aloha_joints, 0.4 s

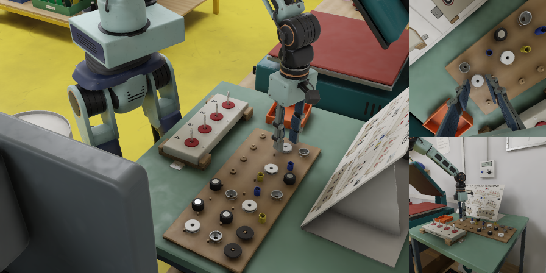R joints -23 50 -21 84 21 50 -2, 594 96 45, 0 0 -100, -3 -100 0, 40. Torso joints 442. Base. Camera 1208 -640 771, -62 49 -61, 63 78 -1
[-0.409, 0.865, -0.363, 1.474, 0.358, 0.867, -0.036, 0.29, 0.442, 0.000, 0.000, 0.000]

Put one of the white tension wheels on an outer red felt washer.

[-0.405, 0.882, -0.355, 1.479, 0.363, 0.844, -0.039, 0.29, 0.442, 0.000, 0.000, 0.000]
